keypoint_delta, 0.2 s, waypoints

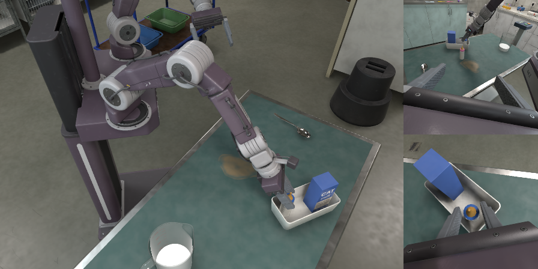R 267 839 537, 53 84 -11, -20 0 -98, 44. L 50 633 1063, 25 46 -85, -97 10 -23, 110. Camera 929, 0 72 69, 100 0 0

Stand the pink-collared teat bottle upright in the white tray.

R490478502500499500500499500 L500500500500500500500500500
